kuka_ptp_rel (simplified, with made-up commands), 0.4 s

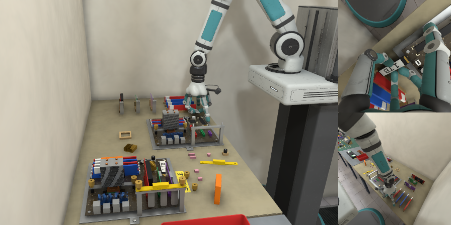R joints 18 26 135 3 19 -17, 400 -104 818, 0 2 -100, 100 -6 0, 19, tips 0 -18 134, 95 -31 143, 10 14 132, -11 14 134, -100 -32 140. Torso joints 673. Base. Camera 760 1122 1332, -17 -91 -38, -98 18 1

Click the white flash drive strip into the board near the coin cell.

PTP_REL {A1 -5.51, A2 -2.47, A3 2.11, A4 -1.50, A5 -0.29, A6 7.47}
GRIP(4.4)
